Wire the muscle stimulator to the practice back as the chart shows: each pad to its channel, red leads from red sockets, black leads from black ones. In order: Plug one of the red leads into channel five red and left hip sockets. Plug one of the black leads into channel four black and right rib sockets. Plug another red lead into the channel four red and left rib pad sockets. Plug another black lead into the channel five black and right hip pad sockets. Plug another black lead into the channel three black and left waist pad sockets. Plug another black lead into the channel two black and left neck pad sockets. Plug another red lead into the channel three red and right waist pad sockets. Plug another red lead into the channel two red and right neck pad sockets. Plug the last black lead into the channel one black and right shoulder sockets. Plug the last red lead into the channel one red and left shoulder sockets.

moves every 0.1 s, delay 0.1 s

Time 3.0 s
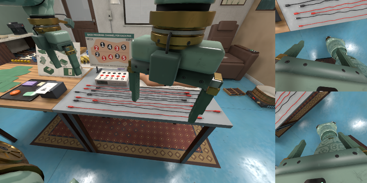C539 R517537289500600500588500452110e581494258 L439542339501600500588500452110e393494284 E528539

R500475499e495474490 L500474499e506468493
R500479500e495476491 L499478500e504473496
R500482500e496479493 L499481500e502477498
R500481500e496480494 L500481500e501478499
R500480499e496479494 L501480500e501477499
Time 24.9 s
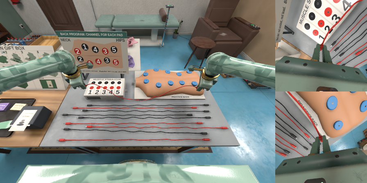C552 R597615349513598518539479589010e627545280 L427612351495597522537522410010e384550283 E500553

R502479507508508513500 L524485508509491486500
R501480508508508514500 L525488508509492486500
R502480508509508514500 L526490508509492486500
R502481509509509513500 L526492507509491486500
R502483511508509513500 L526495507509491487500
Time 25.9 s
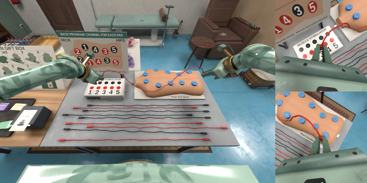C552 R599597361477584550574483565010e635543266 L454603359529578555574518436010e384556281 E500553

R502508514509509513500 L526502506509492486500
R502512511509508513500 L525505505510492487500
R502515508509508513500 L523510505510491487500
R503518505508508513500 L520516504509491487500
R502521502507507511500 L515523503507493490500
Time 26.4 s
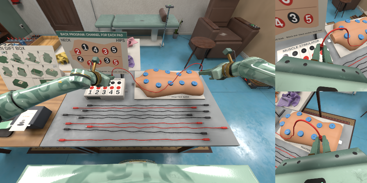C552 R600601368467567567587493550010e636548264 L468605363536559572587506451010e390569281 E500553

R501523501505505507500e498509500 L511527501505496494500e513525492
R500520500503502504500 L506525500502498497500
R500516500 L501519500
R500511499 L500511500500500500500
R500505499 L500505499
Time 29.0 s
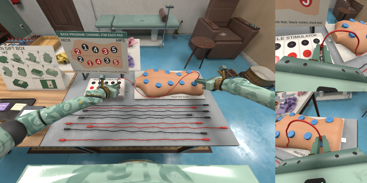C552 R603619370465557575591500542010e633559264 L472625365537549579591500458010e398584275 E500553

R499509499 L500509499
R499515499 L500515499
R499514499 L500514499
R499513499 L500513499
R499508499 L500506500
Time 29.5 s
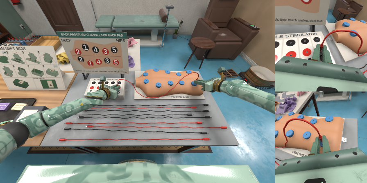C552 R603622371465556576591500542010e632561265 L472627365537548580591500458010e399586275 E500553

R499503499 L500503499
R499500499 L500500500
R499498499 L500498500
R499499499 L500499500
R499500499 L500500499
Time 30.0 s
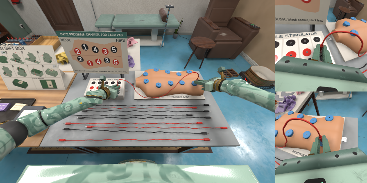C553 R603622370465557574591500542010e632560264 L472627364537550578591499458010e398585274 E500553

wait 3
L500501499
hold
hold
R499500499500499500514 L500501499500500500514
hold
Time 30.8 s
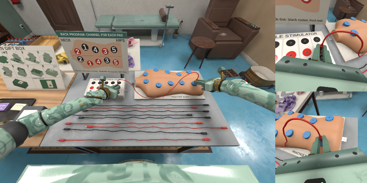C552 R603622370465557574591500542010e632560264 L472627364537550579591500458010e398585274 E500553

R499500499499500500500
hold
R503495495 L498496495
R506487488 L495489488
R510476479 L490480479
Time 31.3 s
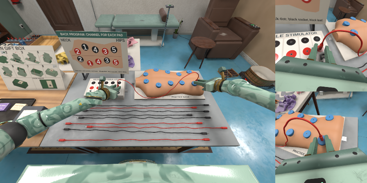C553 R604621368465558574590500543024e632560263 L472626363537550579591500458024e398585273 E500553

R514467471499499498500 L487473472e474483487
R513469471497497494500 L487473472498502503500e474477491
R509477479493494489500 L489477477495505508500
R506485486491493486500 L491482482492507511500
R506487489490493485500 L492486486491508512500
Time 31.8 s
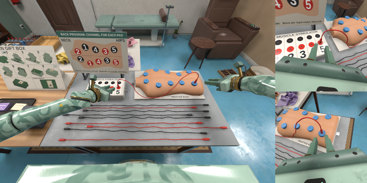C552 R609607356469566568588493548024e639547253 L465614350536556574589505454024e386576269 E500553

R506487489490493485500 L493487487492508512500
R506487489491493485500 L494487486492508513500
R506487489491493485500 L494487486491508513500
R506488489490493485500 L493487487491508512500
R505488488490493484500 L492487487491509512500
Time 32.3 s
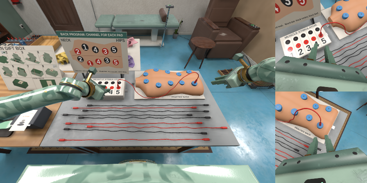C552 R612600350482584552577479560024e640542252 L462607342531574560578516440024e382563274 E500553

R504488487490493484500 L490488487491509513500
R502490486490494485500 L487491489491508513500
R499494485490493485500 L484493492491508513500
R497501486490493485500 L482497495491508513500
R496509490490493484500 L481500497492508512500
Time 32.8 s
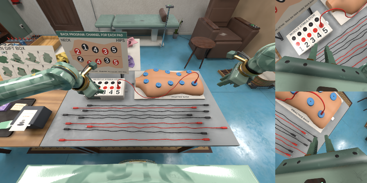C552 R613596342502594534561472574024e639541256 L455603336519588543563522426024e381554277 E500553

R495514493491493484500e492502522 L481504499492508512500
R496517495491493485500e491503522 L482508500491508513500
R498516496490493485500 L485511500491508513500
R499517496490494485500 L488514500492508513500
R498517497491494485500 L489516500492507513500
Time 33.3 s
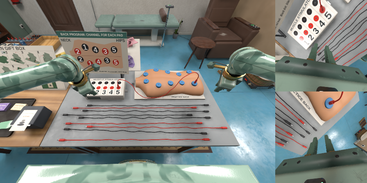C552 R612604339526595519543471586024e635543266 L446607336503596527545523414024e383551281 E500553

R498517497491493484500 L490516500492507513500
R498517497490493484500 L491517500492508513500
R498517498490493485500 L492517499492508512500
R499517498491493485500 L493517499492508512500
R499517497491493485500 L494518499493508513500
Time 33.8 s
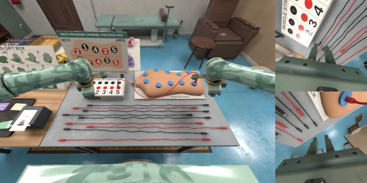C552 R611614338550586507524478595024e628548278 L441616336483598513527517405024e389553288 E500553

R499517498491494485500 L494518500493508513500
R499516498491494485500 L495517500492508512500
R498516498491493485500 L495518499492508512500
R498517498491493486500 L495518499492508513500
R499517498492494487500 L495518499493507512500
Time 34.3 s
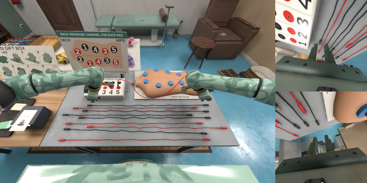C552 R611623337572569501507491599024e617555288 L438627336462592503509507401024e399557295 E500553

R499516498493495488500 L496518499494506509500
R499515498495496491500 L496517499496504506500
R499513498 L496513500499502503500
R499510498500499499500 L497509499
hold
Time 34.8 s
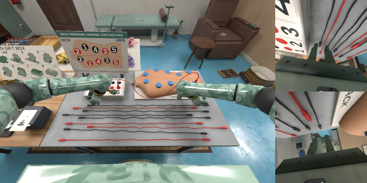C552 R610632336582558500500500600024e609562292 L435635336450587500500500400024e407562298 E500553

R500501499
L500500500500500500500
hold
hold
hold
R509506500500500500497 L490502500500500500493
